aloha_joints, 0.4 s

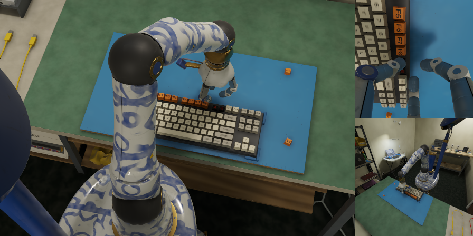R joints -12 22 -32 117 16 46 0, 442 -99 933, 0 0 -100, 88 -48 0, 26, tips 0 -23 148, 17 10 146, -17 10 146. Torso joints 524. Base. Camera -254 -189 2132, 44 13 -89, 22 -97 -3
[-0.217, 0.379, -0.556, 2.040, 0.281, 0.799, -0.004, 0.18, 0.000, -0.023, 0.148, 0.017, 0.010, 0.146, -0.017, 0.010, 0.146, 0.524, 0.000, 0.000, 0.000]

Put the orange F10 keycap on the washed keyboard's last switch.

[0.009, 0.588, -0.526, 1.688, 0.351, 0.965, -0.148, 0.17, 0.000, -0.020, 0.147, 0.018, 0.010, 0.146, -0.017, 0.010, 0.146, 0.525, 0.000, 0.000, 0.000]
